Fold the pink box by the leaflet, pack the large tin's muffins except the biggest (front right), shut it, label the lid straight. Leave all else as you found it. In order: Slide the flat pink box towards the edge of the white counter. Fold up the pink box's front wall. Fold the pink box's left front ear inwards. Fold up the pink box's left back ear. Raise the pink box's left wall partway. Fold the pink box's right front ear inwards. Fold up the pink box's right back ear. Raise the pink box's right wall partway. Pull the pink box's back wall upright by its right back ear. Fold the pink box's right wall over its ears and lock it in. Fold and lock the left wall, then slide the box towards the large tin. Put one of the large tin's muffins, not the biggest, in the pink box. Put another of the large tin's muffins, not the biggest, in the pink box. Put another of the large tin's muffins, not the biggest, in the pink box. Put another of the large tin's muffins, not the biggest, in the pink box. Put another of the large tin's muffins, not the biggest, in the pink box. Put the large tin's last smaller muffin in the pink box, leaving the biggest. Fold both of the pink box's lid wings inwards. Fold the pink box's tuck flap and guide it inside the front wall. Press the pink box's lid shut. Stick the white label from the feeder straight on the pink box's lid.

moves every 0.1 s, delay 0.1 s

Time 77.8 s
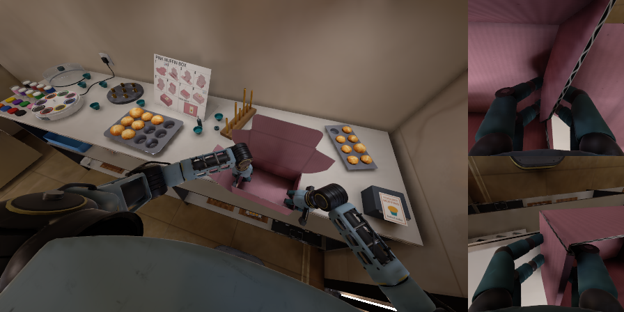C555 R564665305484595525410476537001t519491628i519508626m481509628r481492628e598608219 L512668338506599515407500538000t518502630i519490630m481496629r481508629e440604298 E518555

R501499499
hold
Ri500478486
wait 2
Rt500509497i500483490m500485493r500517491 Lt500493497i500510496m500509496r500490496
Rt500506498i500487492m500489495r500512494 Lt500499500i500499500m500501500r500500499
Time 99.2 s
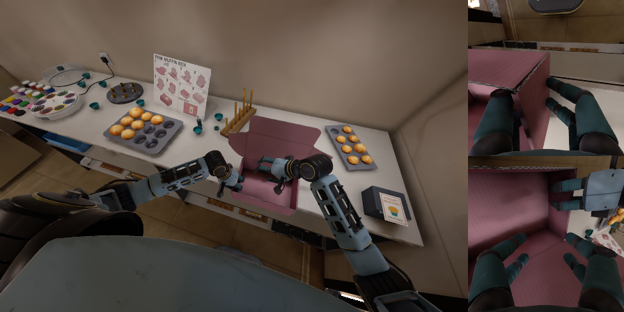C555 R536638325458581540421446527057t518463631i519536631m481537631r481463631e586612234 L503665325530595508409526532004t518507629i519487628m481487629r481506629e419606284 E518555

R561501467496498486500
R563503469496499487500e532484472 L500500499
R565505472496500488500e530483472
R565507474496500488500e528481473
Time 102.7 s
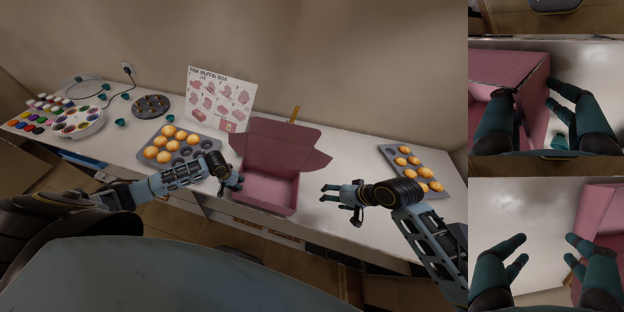C555 R594642300492596528406483530058t518463631i519537631m481537631r481463631e615595208 L503665325530595508409526532004t518507629i519487628m481487629r481506630e423606282 E518555

B511544499
B509537500
B507528500
B504519500
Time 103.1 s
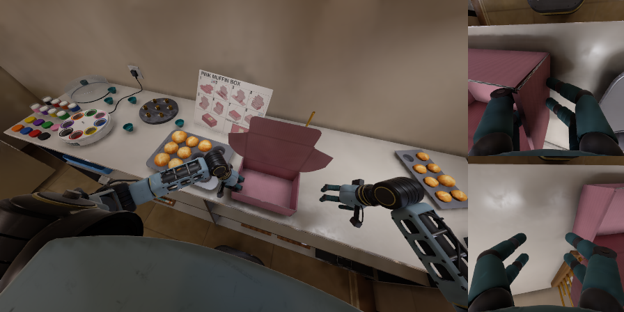C555 R594642300492596528406483530058t518463631i519537631m481537631r481463631e614595208 L503666324530595508409526532004t518507629i519487628m481487629r481506630e422606282 E518555

B502509500
L502499498500500500500
L502499498
hold
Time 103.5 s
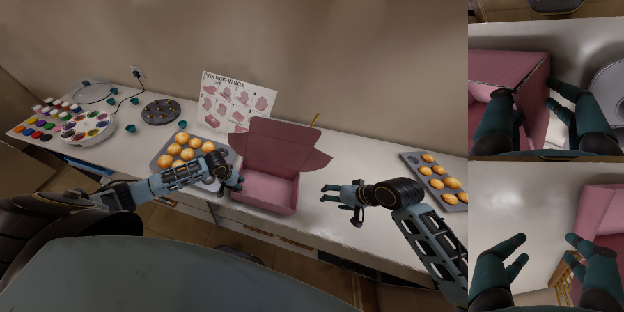C555 R594642300492596528406483530058t518463631i519537631m481537631r481463631e613594209 L503665324530595508409526532004t518507629i519487628m481487629r481506630e420606284 E518555

hold
hold
hold
hold
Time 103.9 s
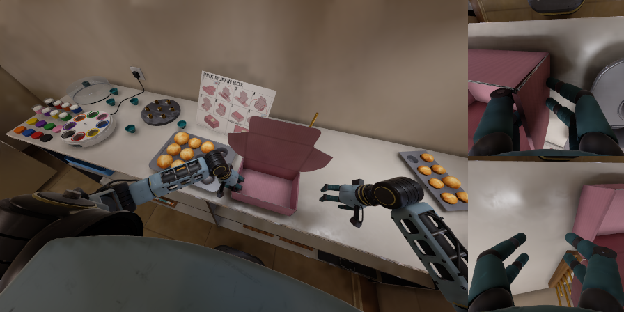C555 R594643301491596528406483530058t518463631i519537631m481537631r481463631e612595210 L503665325530595508409526532004t518507629i519487628m481487629r481506630e419606284 E518555

hold
Lm500506498
Lt500499500i500502499m500503499r500498499
Lt500501500i500499500m500499500r500501500
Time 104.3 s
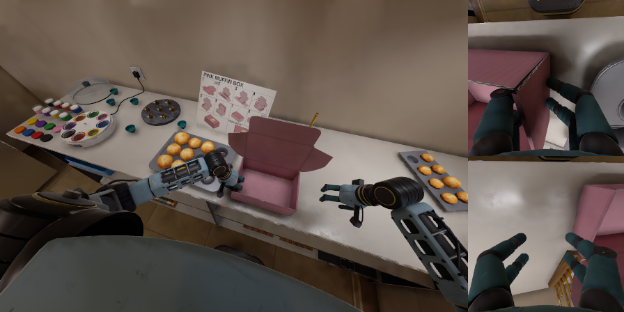C555 R594643301491596528406483530058t518463631i519537631m481537631r481463631e612595210 L503665325530595508409526532005t518507629i519487628m481487630r481507630e419606284 E518555

Lt500503500i500497500m500497500r500503500
Lt500505500i500496500m500496500r500505500
Lt500513501i500488501m500489500r500515500
Lt500513502i500489502m500490501r500514501
Li500494502m500495501r500511501
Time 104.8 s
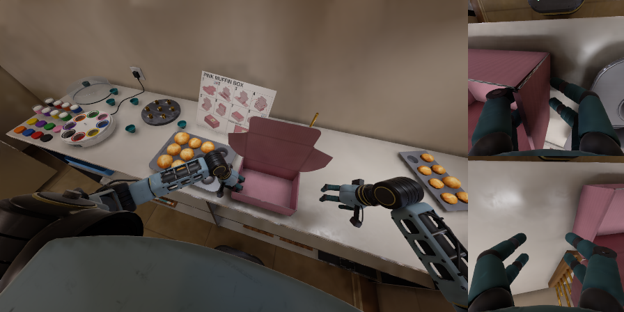C555 R594643301491596528406483530058t518463631i519537631m481537631r481463631e612595210 L503665325530595508409526532021t518516630i519479629m481480630r481515630e419606284 E518555

Lt500505501m500498501r500506501
hold
L499499499
L500483498501499502500t500501500
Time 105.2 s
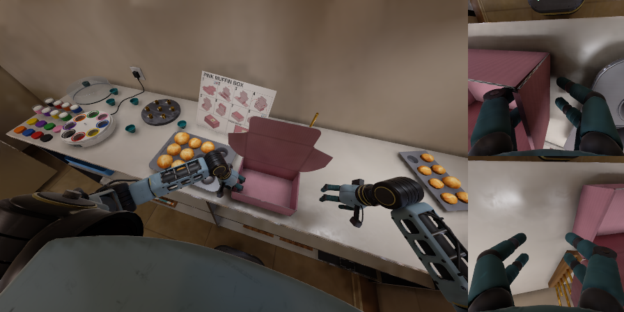C555 R594643301491596528406483530058t518463631i519537631m481537631r481463631e612595210 L503665325530595508409526532032t518523631i519476631m481476631r481523631e419606284 E518555

L500461497502499506500t500503500i500498500m500498500r500503500
L499442497503498508500t500515500i500486500m500486500r500515500
L496435498503498509500t500518500i500482500m500482500r500518500
L483442506503499508500r500515500
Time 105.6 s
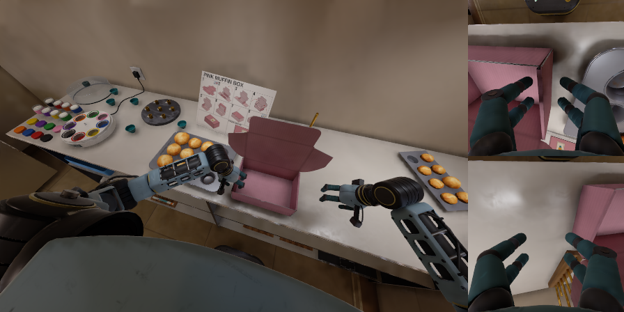C555 R594643301491596528406483530058t518463631i519537631m481537631r481463631e612595210 L503653324524597510407520531047t518532631i519469631m481469631r481531631e419605286 E518555

L468454517502500507500
L453467528501501505500
L445476534500501504500
L441486536500501504500
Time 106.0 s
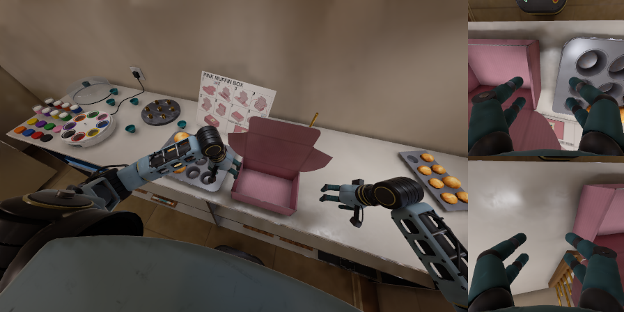C555 R594643301491596528406483530058t518463631i519537631m481537631r481463631e612595210 L492639330517598513406512531068t518542631i519458631m481458631r481542631e416600291 E518555

L440493537500501504500
L439499537500502504500
L439503537
L439505538500502503500
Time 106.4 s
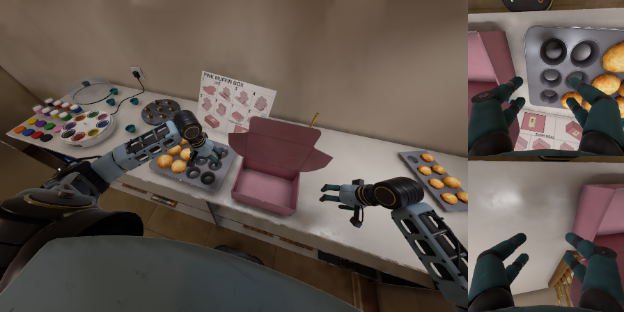C555 R594643301491596528406483530058t518463631i519537631m481537631r481463631e612595210 L473637342514598512406509533068t518542631i519458631m481458631r481542631e405591291 E518555

L438506538501501504500
L438506538501501504500
L438506538501501504500
L439506537501501504500
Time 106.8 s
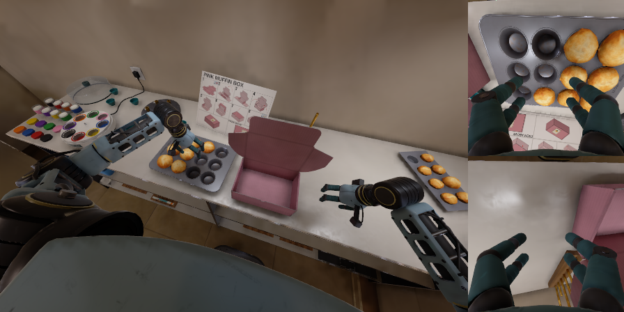C555 R594643300491596528406483530058t518463631i519537631m481537631r481463631e612595210 L453639355510599512406506535068t518542631i519458631m481458631r481542631e399584289 E518555

L439505537501501504500
L439505537501502504500
L440506537
L453505529501501503500
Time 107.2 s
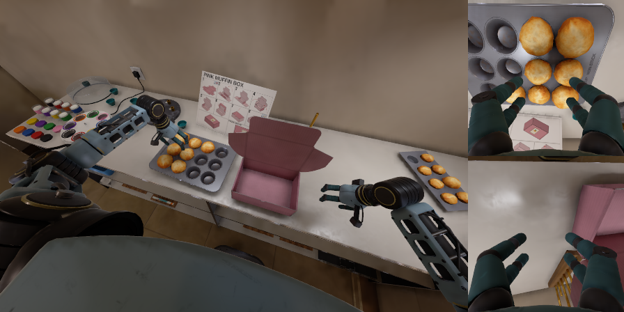C555 R594643300492596528406483530058t518463631i519537631m481537631r481463631e612595210 L433641368507599512407502536068t518542631i519458631m481458631r481542631e398581291 E518555

hold
L489501506
hold
hold
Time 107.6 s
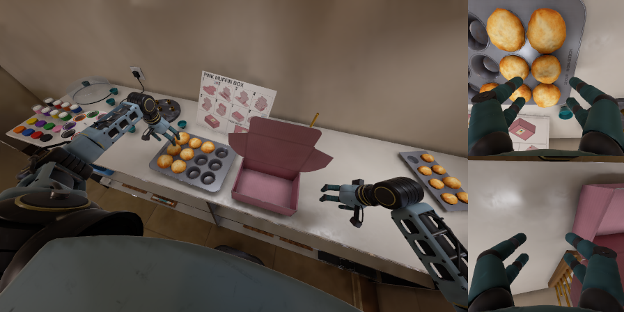C555 R594643300492596528406483530058t518463631i519537631m481537631r481463631e612595209 L423642374506599512407501537068t518542631i519458631m481458631r481542631e400581293 E518555

hold
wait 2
L501499498
L502499498
hold
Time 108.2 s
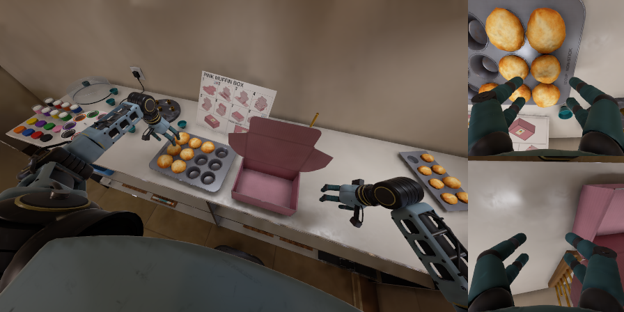C555 R594643300492596528406483530058t518463631i519537631m481537631r481463631e612595210 L423642374505599512407500537068t518542631i519458631m481458631r481542631e400581293 E518555

hold
hold
L500518499496500502500
L499535499492500503500
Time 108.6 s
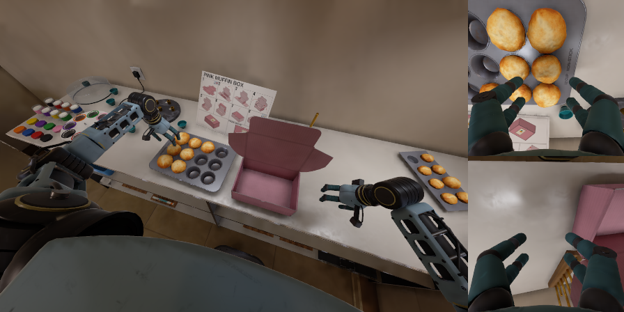C555 R594643300492596528406483530058t518463631i519537631m481537631r481463631e612595210 L424642374505599512407500537068t518542631i519458631m481458631r481542631e400581293 E518555

L499544499491500503500
L500542499493500503500
L500535498
L500528498
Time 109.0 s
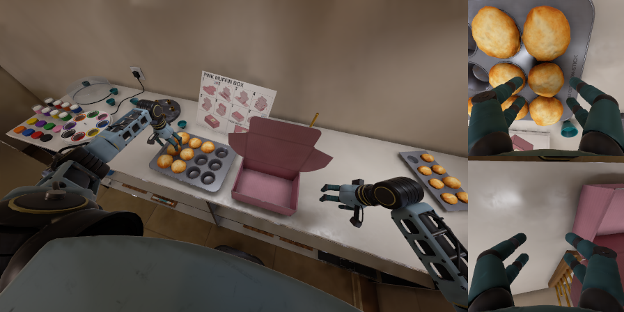C555 R594643300492596528406483530058t518463631i519537631m481537631r481463631e612595210 L423654373502600503407501537068t518542631i519458631m481458631r481542631e407586297 E518555

L500518498
hold
L500503499
Lt500494500i500506500m500506500r500494500
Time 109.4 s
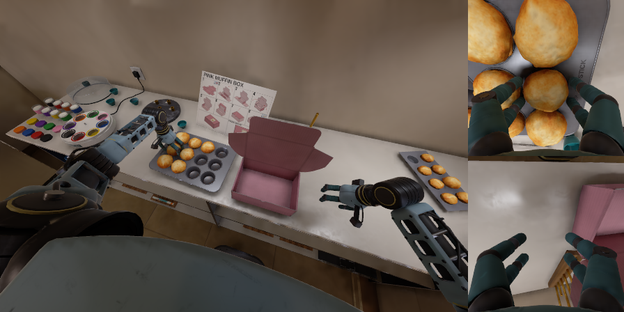C555 R594643300492596528406483530058t518463631i519537631m481537631r481463631e612595210 L423662373501600502407500537068t518542631i519458631m481458631r481542631e411588299 E518555

Lt500490500m500510500r500490500
Lt500495500m500505500r500495500
Lt500495500i500505500m500505500r500495500
Li500505500m500505500r500496500
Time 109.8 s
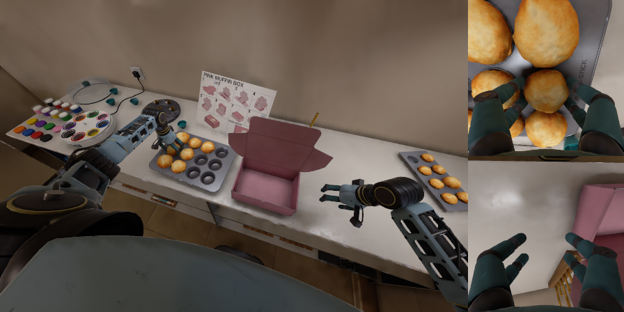C555 R594643300492596528406483530058t518463631i519537631m481537631r481463631e612595210 L423662373501600502407500537057t518535631i519463631m481463631r481536631e411588298 E518555

Li500505500
Li500502500m500502500r500498500
Li500502500m500502500r500498500
hold
L501494498
L503487497
L503478497501500500500
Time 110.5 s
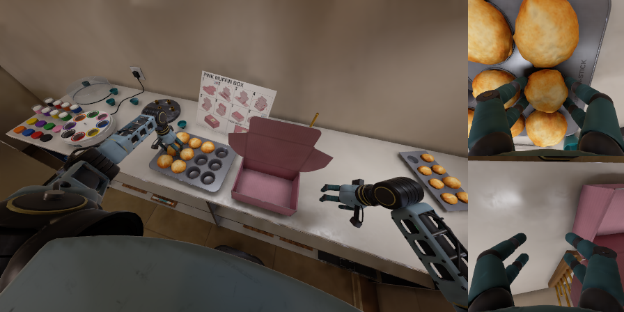C555 R594643300492596528406483530058t518463631i519537631m481537631r481463631e612595209 L424661373501600502407500537053t518534631i519465631m481465631r481534631e410588298 E518555

L502469497502500499500i500502500r500498500
L501456497504500498500
L502447497506500497500
L511447492506500496500t500498500
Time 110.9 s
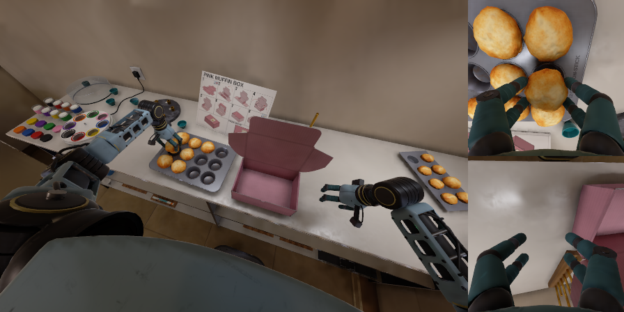C555 R594643300491596528406483530058t518463631i519537631m481537631r481463631e612595209 L424651373502600505407500537052t518534631i519465631m481465631r481534631e406585296 E518555

L522454487506500496500
L538468479504500496500m500502500
L551481474502500496500i500502500m500503500r500498500
L560491470500499496500
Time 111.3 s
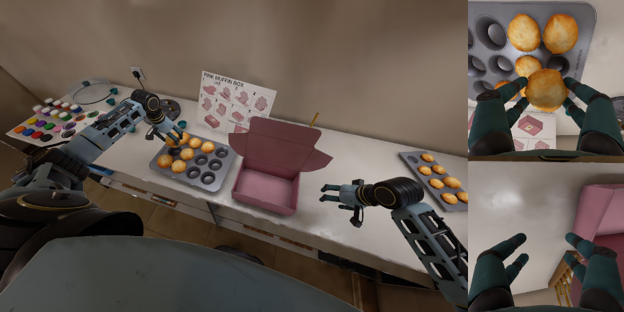C555 R594643300492596528406483530058t518463631i519537631m481537631r481463631e612595210 L432637369506599512407501537051t518533631i519465631m481466631r481534631e399580292 E518555

L565496468499499495500
L566498467498499495500t500498500i500502500
L567499467498499495500
L566499467499499495500r500498500
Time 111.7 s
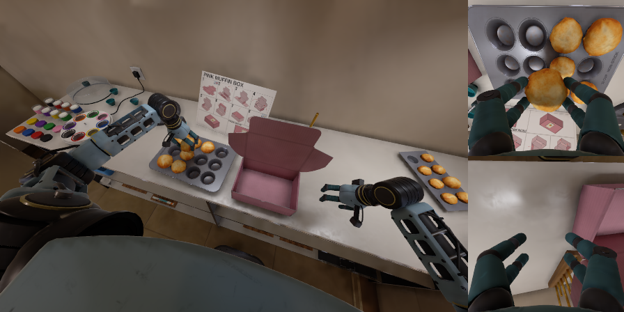C555 R594643300492596528406483530058t518463631i519537631m481537631r481463631e612595210 L453636359510599512407505536051t518533631i519466631m481466631r481533631e400583292 E518555

L567499467499499495500i500502500
L566498467499499495500
L567498468499499495500r500497500
L567499470499499495500i500502500
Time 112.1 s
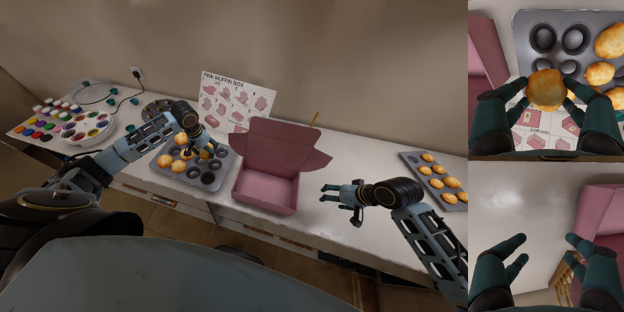C555 R594643300492596528406483530058t518463631i519537631m481537631r481463631e612595210 L474635349515598511407510534050t518532631i519466631m481466631r481533631e407590294 E518555

L567499472499499495500
L568500474499499496500t500498500m500503500
L568499476499499496500r500498499
L569500477499499496500
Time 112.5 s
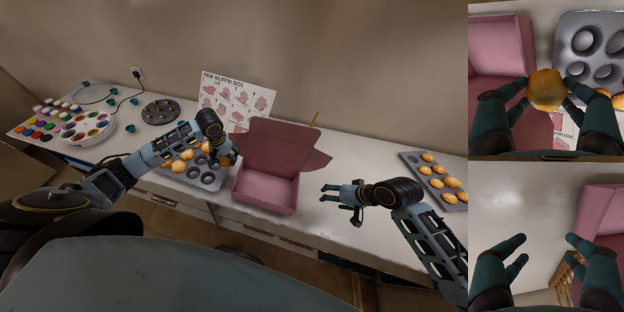C555 R594643300492596528406483530058t518463631i519537631m481537631r481463631e612595210 L497636340519598510407515533049t518532631i519466631m481467631r481532632e419597297 E518555

L569500478500499495500i500503499m500503499e553514505
L569500479500499495500i500502500e555512503
L569501479500499495500m500502500
L569501479499499495500m500501500r500499500
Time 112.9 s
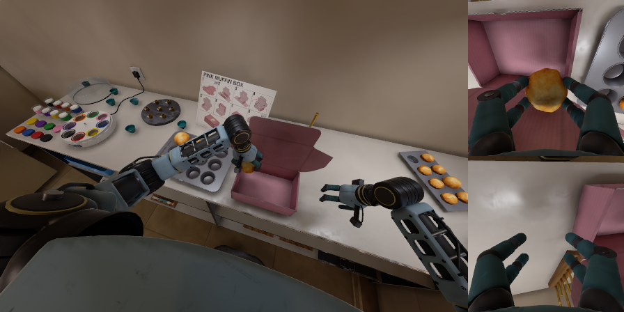C555 R594643300492596528406483530058t518463631i519537631m481537631r481463631e612595210 L520636333523597509407519531049t518532631i519467631m481468631r481532631e436601299 E518555

L569501479499499495500
L569500480500499495500
L565500481500499495500
L546500486
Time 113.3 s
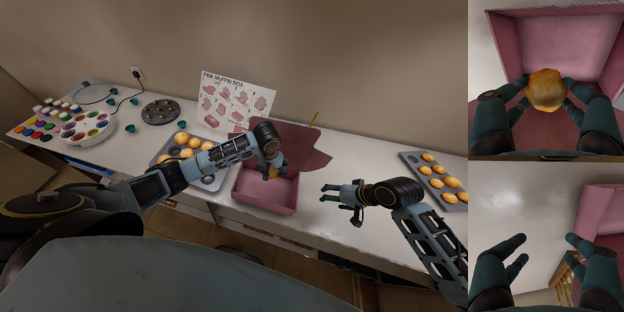C555 R594642300492596528406483530058t518463631i519537631m481537631r481463631e612595210 L543636327527596509408524530049t518532631i519467631m481467631r481532631e454602299 E518555

L525499492
hold
hold
hold
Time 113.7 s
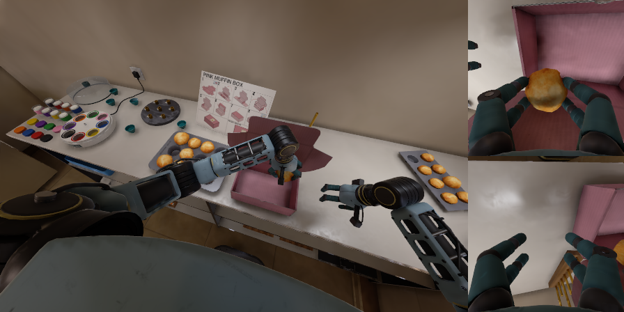C555 R594642300491596528406483530058t518463631i519537631m481537631r481463631e611595210 L552636324529595509408526530049t518532631i519467631m481467631r481532631e464601298 E518555

hold
L499500499
hold
L498500499
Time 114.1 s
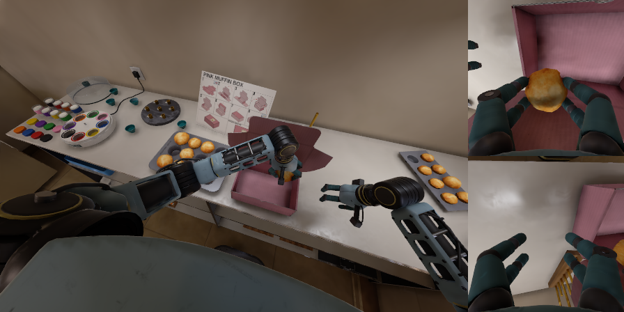C555 R594642300491596528406483530058t518463631i519537631m481537631r481463631e612595210 L552636324530595509408526530049t518532631i519467631m481467631r481532631e464601298 E518555

L497500499
hold
hold
hold
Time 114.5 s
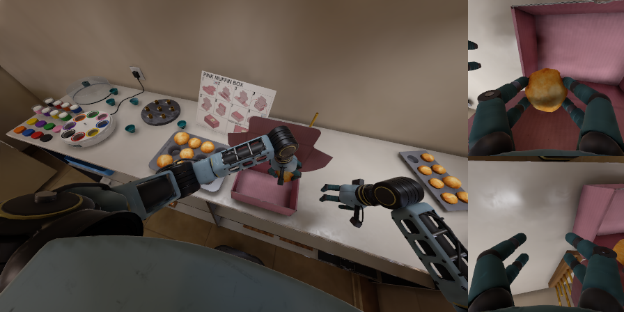C555 R594642300491596528406483530058t518463631i519537631m481537631r481463631e612595210 L552636324530595509408526530049t518532631i519467631m481467631r481532631e464601298 E518555

L502516500
L505533501
L507547502
L507549502
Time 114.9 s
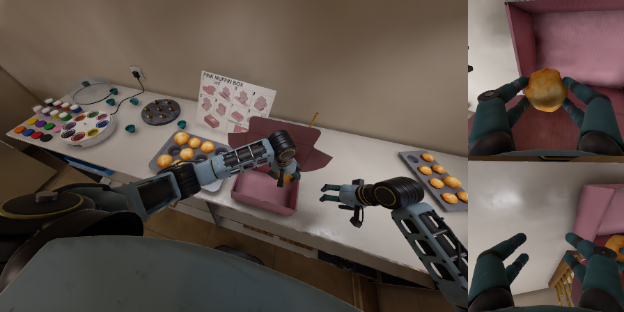C555 R594642300491596528406483530058t518463631i519537631m481537631r481463631e612595210 L553643325529595509408526530049t518532631i519467631m481467631r481532631e464601297 E518555

L506543502
L505535501
L504528501
L503523500i500501500r500499500
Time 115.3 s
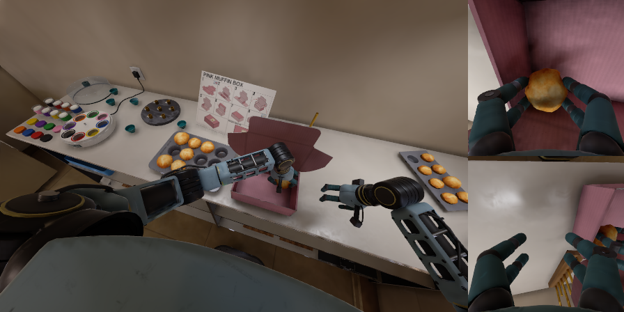C555 R594642300491596528406483530058t518463631i519537631m481537631r481463631e612595210 L556658326529595509408526530049t518532631i519467631m481467631r481532631e467603294 E518555

L502516500t500502500i500499500m500499500r500502500
Lt500507500i500494500m500494500r500507500
Lt500510500i500491500m500491500r500510500
Lt500509500m500492500
